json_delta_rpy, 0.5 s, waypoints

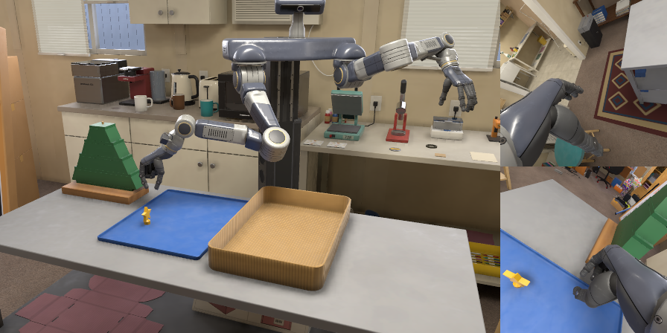R 194 -600 93, 15 -9 -98, -55 -83 -1, 11, tips 15 28 124, 15 65 125, 6 43 75, -10 41 66, -22 39 60. L 366 472 336, 0 0 -100, -100 0 0, 96, tips 15 12 123, 21 -106 124, 4 -106 125, -13 -107 122, -28 -104 102. Base. Camera 1631 -737 629, -90 31 -32, 32 95 0

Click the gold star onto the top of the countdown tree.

{"right": {"position": {"x": 111.0, "y": -33.1, "z": -1.8}, "rotation": {"roll": 5.2, "pitch": 8.8, "yaw": -0.7}, "thumb": {"thumb_x": 0.1, "thumb_y": 0.0, "thumb_z": 0.1}, "index": {"index_x": -0.2, "index_y": 0.5, "index_z": 0.1}, "middle": {"middle_x": 0.0, "middle_y": -0.1, "middle_z": 0.0}, "ring": {"ring_x": 0.0, "ring_y": 0.0, "ring_z": 0.1}, "little": {"little_x": 0.3, "little_y": 0.0, "little_z": -0.7}}, "left": {"position": {"x": 0.0, "y": 0.0, "z": -0.1}, "rotation": {"roll": 0.1, "pitch": 0.0, "yaw": 0.0}}}
